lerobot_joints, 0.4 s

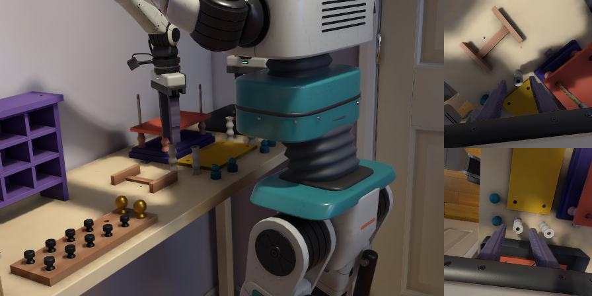R joints 79 62 -89 117 81 -84 -45, 395 -273 94, 0 0 -100, 99 17 0, 52. L joints 113 7 -130 99 113 -53 142, 417 31 94, 0 0 -100, 92 -40 0, 51. Torso joints 394. Base. Camera -673 1049 510, 64 -71 -29, -75 -66 -4
{"right_j1.pos": 78.5, "right_j2.pos": 62.0, "right_j3.pos": -89.1, "right_j4.pos": 116.8, "right_j5.pos": 81.2, "right_j6.pos": -84.4, "right_j7.pos": -44.5, "right_grip.pos": 41, "left_j1.pos": 113.2, "left_j2.pos": 6.8, "left_j3.pos": -129.9, "left_j4.pos": 98.5, "left_j5.pos": 112.8, "left_j6.pos": -52.8, "left_j7.pos": 142.0, "left_grip.pos": 40, "t1.pos": 393.6, "forward.pos": 0.0, "left.pos": 0.0, "turn_left.pos": 0.0}

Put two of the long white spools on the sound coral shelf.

{"right_j1.pos": 77.6, "right_j2.pos": 61.9, "right_j3.pos": -89.5, "right_j4.pos": 116.4, "right_j5.pos": 80.3, "right_j6.pos": -83.5, "right_j7.pos": -44.6, "right_grip.pos": 41, "left_j1.pos": 112.3, "left_j2.pos": 6.6, "left_j3.pos": -130.4, "left_j4.pos": 98.2, "left_j5.pos": 112.1, "left_j6.pos": -52.0, "left_j7.pos": 142.5, "left_grip.pos": 40, "t1.pos": 393.5, "forward.pos": 0.1, "left.pos": 0.0, "turn_left.pos": 0.0}
